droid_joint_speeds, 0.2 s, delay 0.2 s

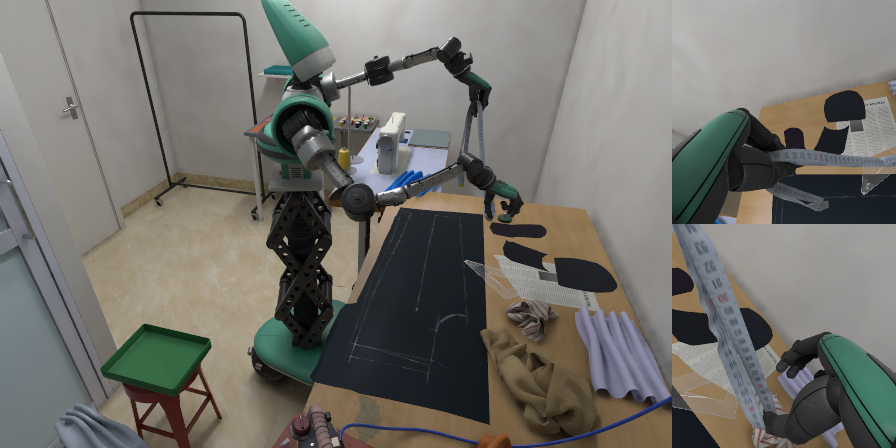R joints 39 42 -19 84 44 -66 6, 616 -350 1107, 15 1 -99, 99 8 15, 48, tips 15 15 124, 24 78 125, 6 78 125, -10 40 66, -22 39 59. L joints 108 -3 -80 53 68 -85 66, 579 -106 1351, 2 -14 -99, -99 -14 0, 0, tips 15 -46 125, 21 -52 126, 6 -48 126, -12 -47 122, -28 -49 110. Torso joints 417. Base. Camera 92 -1452 1731, 1 86 -51, 100 -2 -1

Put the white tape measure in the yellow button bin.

[-0.12, 0.12, 0.11, 0.13, 0.07, 0.05, -0.02, 0.47, 0.001, -0.017, 0.000, 0.001, 0.019, 0.004, 0.000, 0.021, 0.000, 0.000, 0.000, 0.000, 0.000, 0.000, 0.000, 0.00, 0.00, 0.00, 0.01, 0.00, 0.00, 0.01, 1.00, 0.000, 0.000, 0.000, 0.000, 0.000, 0.000, 0.000, 0.000, 0.000, 0.000, 0.000, 0.000, 0.000, 0.000, 0.000, 0.000, 0.000, 0.000, 0.00]
